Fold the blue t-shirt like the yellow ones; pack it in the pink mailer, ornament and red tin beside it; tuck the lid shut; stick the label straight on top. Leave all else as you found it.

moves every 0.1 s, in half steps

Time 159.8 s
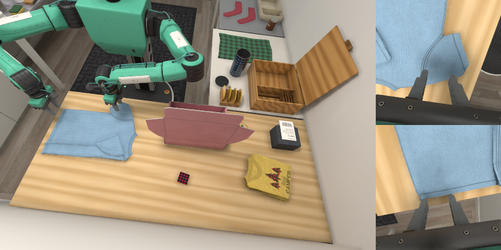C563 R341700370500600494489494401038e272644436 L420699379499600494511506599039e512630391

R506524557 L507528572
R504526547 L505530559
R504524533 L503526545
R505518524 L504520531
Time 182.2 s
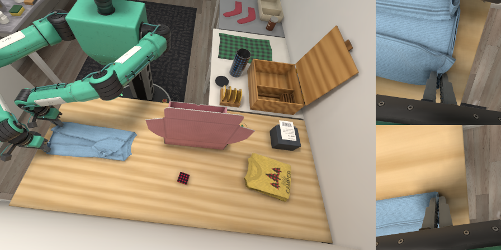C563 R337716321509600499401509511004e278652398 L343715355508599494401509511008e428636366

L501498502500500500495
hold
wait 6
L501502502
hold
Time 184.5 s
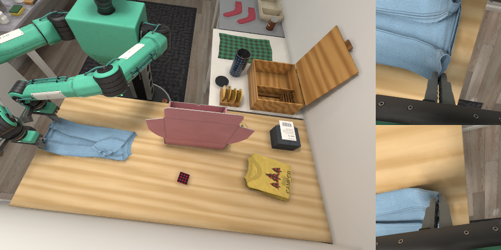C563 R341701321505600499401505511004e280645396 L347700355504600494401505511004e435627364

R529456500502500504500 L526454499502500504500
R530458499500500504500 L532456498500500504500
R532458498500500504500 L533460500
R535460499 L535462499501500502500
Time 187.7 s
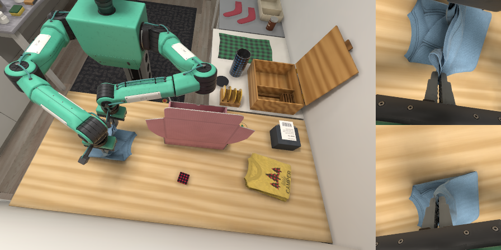C563 R420689312485599502402485511004e354635370 L425689346485599497402485511004e523626371

R531540501499500503500 L530540499500500504500
R527542501499500503500 L526542499
R521544503500500504500 L522544499500500504500e519528507
R516546501500500504500 L518548501e519526507
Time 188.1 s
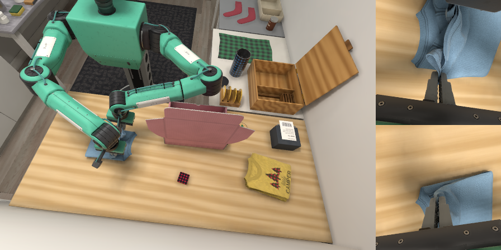C563 R426698312483598502402483511004e362640370 L431698346482598497402482511004e529632374

R516548501500500504500 L516548501500500504500
R512546503 L510544502
R506538504499500503500 L508538503501500502500
R502528504 L503528503499500503500
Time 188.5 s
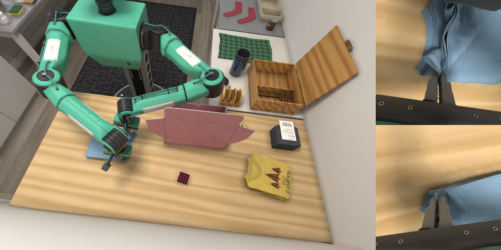C563 R429708312480598502403480511004e368645371 L434708345480598497403480511004e532637375

R500520504 L501520502
R497512503 L499512503
R497504503501500502500
R497500503
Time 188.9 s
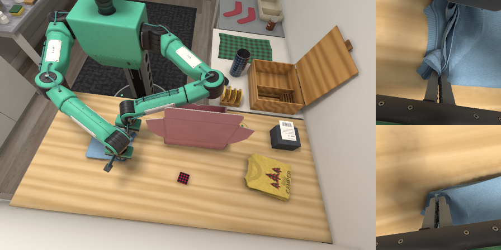C563 R429711311479598502403479511004e369647371 L435711345479598497403479511004e533639376

hold
hold
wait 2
L496498502
hold
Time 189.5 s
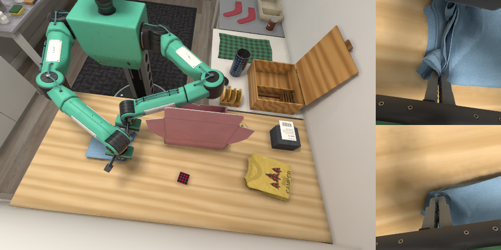C563 R429711312479598502403479511004e369647371 L434711345479598497403479511004e533639375

hold
hold
R503498503499500498518 L507500501502500499518
R509498500500500496540 L515500500501500497540
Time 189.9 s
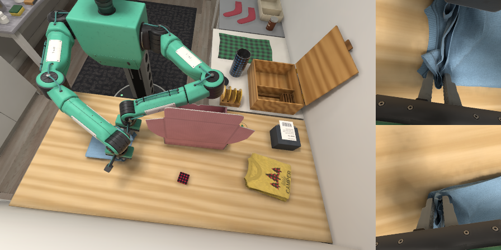C563 R430711311480598502403480511027e369647371 L436711345479598498403480511029e533639376

R513498500499500494500 L522500499499500494500
R514498502498500492517 L522500501498500490515
R510500502498500490500 L518500501498500490500
R508504503499500489500 L513504500498500492500
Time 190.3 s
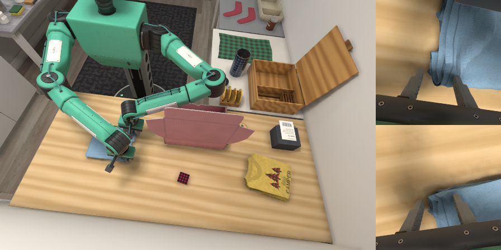C563 R433711311486599501402486511055e369648371 L440711345485599496402486511055e534638377

R503508503500500491500 L507510501498500492500
R500512504499500494500 L501514502499500494500
R497516503 L497514503
R497514503 L497512503e490504492
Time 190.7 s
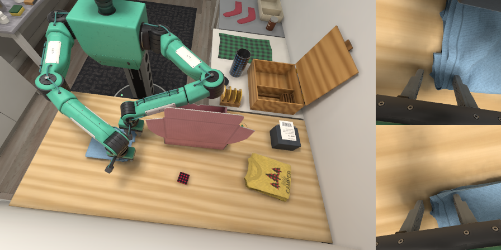C563 R434714311490599501401490511055e367649371 L441714345489599496401489511055e533639376

R497508503
R497502503 L499502503
hold
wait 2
R497502503 L498502501
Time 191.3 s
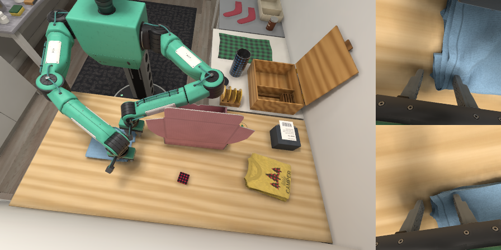C563 R434715311490599501401490511055e368650371 L441714345488599496401489511055e533638376

R497506503 L498506501
R497508503 L497508503
R497508503 L497508503
R497506503 L498506501
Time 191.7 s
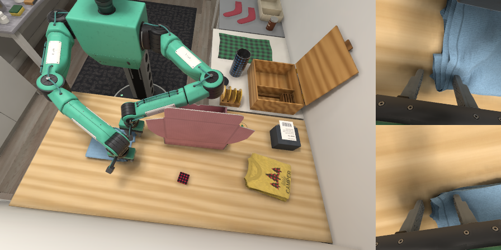C563 R434716311490599501401489511055e368650371 L440716345488599496401489511055e533639375

R497506503 L498506501
hold
R497506503500500500493 L499506503499500498493
R493506503 L495506503
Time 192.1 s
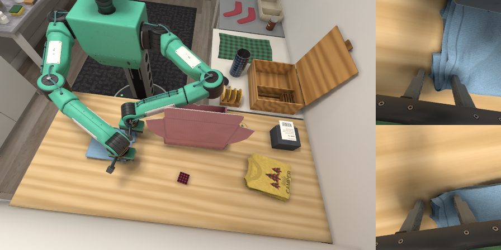C563 R434716311489599501401489511049e368651371 L440716345488599495401489511049e532639375

R491504504499500498486 L493506503502500499492
R491504504 L492506502
R491506504501500497490 L492506502499500498490
R491506504502500499490 L490506502499500498490
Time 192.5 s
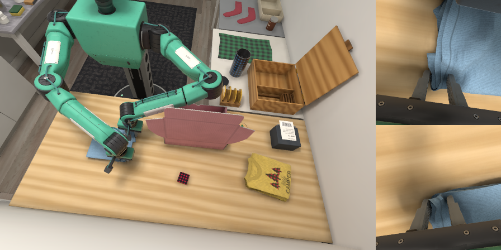C563 R432716311489599501401489512031e366650370 L438715345488599496401488511031e531639374

R491506504499500498494 L493508503501500497493
R491506504 L493508503
R489506505499500498492 L492506502499500498491
R489506505 L490506502
